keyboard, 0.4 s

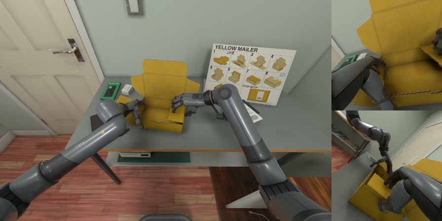R 72 468 428, -36 92 17, -91 -39 17, 48, tips 17 15 123, 26 79 125, 6 79 125, -15 79 121. L -119 508 441, 40 91 9, 10 6 -99, 96, tips 17 22 117, 30 -116 118, 6 -117 119, -19 -116 116. Base. Head 0 47. Camera 554, 0 73 68, 100 0 0

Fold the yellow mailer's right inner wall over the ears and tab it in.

R> a4 f20 w6 i7 e1 l5 x1
